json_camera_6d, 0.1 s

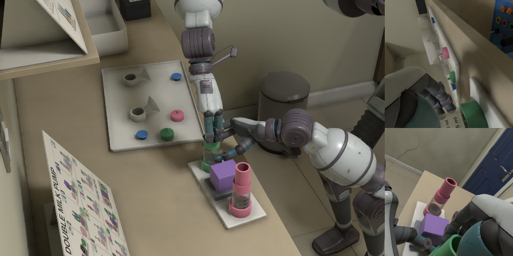R 56 9 1662, 4 79 62, 8 61 -79, 29, tips 21 32 153, 34 81 154, 9 82 154. L 65 66 1714, -84 54 -6, 42 58 -70, 41, tips 21 -26 153, 34 -88 155, 9 -88 154. Base. Camera 1213, -1 -77 -64
{"right": {"position": [0.056, 0.009, 1.662], "rotation": [0.996, -0.082, 0.034, 0.077, 0.613, -0.786], "gripper": 0.029, "thumb": [0.021, 0.032, 0.153], "index": [0.034, 0.081, 0.154], "middle": [0.009, 0.082, 0.154]}, "left": {"position": [0.065, 0.066, 1.714], "rotation": [0.346, 0.608, 0.714, 0.422, 0.579, -0.698], "gripper": 0.041, "thumb": [0.021, -0.026, 0.153], "index": [0.034, -0.088, 0.155], "middle": [0.009, -0.088, 0.154]}, "base": [0.000, 0.000, 0.000]}

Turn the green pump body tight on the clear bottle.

{"right": {"position": [0.056, 0.009, 1.662], "rotation": [0.996, -0.082, 0.035, 0.078, 0.614, -0.786], "gripper": 0.024, "thumb": [0.021, 0.033, 0.153], "index": [0.034, 0.080, 0.154], "middle": [0.009, 0.081, 0.153]}, "left": {"position": [0.064, 0.066, 1.713], "rotation": [0.344, 0.608, 0.715, 0.424, 0.579, -0.696], "gripper": 0.026, "thumb": [0.025, -0.062, 0.142], "index": [0.032, -0.069, 0.150], "middle": [0.008, -0.072, 0.149]}, "base": [0.000, 0.000, 0.000]}
